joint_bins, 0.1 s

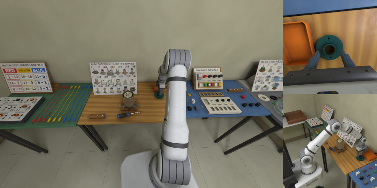R joints 17 44 89 0 47 83, 636 -178 57, 0 0 -100, -98 18 0, 60. Torso joints 477. Base. Camera 3 133 710, 69 -15 -71, -21 -98 0

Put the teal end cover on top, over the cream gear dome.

128 130 127 128 127 128 138 128 128 128 128
